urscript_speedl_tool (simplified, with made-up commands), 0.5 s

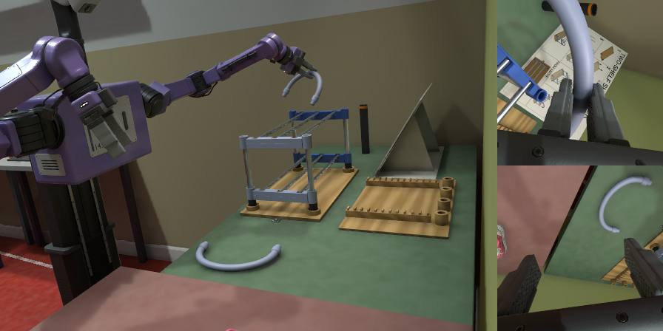R -294 172 892, 39 92 6, -13 0 99, 94. L 228 141 1723, 72 58 38, 56 -81 18, 21. Base. Camera 543, -3 27 96, 99 12 0

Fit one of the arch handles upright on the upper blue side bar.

right: speedl(in_tool([0.000, 0.000, 0.000, 0.00, 0.00, 0.00]), a=5)
right: rq_move(0)
left: speedl(in_tool([-0.009, 0.001, 0.015, -0.64, 0.67, -0.35]), a=5)
left: rq_move(255)
set_base([0.000, 0.000, 0.000])
